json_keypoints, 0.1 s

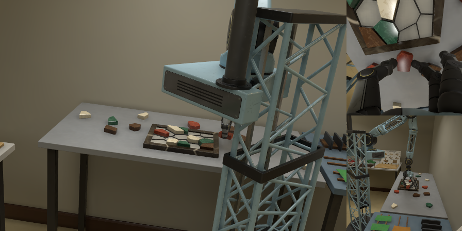R 346 -326 79, 3 -3 -100, 50 -86 4, 35, tips 0 -30 176, 30 97 176, 0 28 178, -30 96 176. Base. Camera -647 968 681, 68 -66 -33, -67 -74 11
{"arm": {"points": [343.0, -322.6, 198.7, 332.2, -302.7, 77.7, 359.7, -350.0, 79.9], "thumb": [0.0, -30.0, 175.6], "index": [30.3, 97.3, 175.7], "middle": [0.0, 28.0, 178.1], "ring": [-30.3, 96.2, 175.8]}, "base": [0.0, 0.0, 0.000]}

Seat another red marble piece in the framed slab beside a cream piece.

{"arm": {"points": [409.5, -323.4, 195.5, 401.2, -312.6, 74.6, 427.5, -342.2, 76.7], "thumb": [0.0, -21.8, 173.6], "index": [30.3, 96.9, 175.9], "middle": [0.0, 15.9, 174.9], "ring": [-30.3, 94.7, 176.2]}, "base": [0.2, 0.0, 0.001]}
